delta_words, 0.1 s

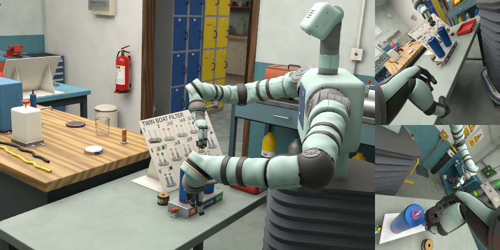R 72 494 1596, 0 100 0, 11 0 -99, 31, tips 13 16 105, 18 61 105, 4 60 105. L 50 573 1201, 17 98 8, 36 1 -93, 21, tips 14 -16 90, 14 -63 92, 5 -36 62. Base. Camera 722, 1 26 97, 100 -4 0

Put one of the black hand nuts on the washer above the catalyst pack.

R right 14 down 1 away 1 close 15t503532489i499479494m501488496 L right 0 open 1t500500500i500500500m500500500 B500500500
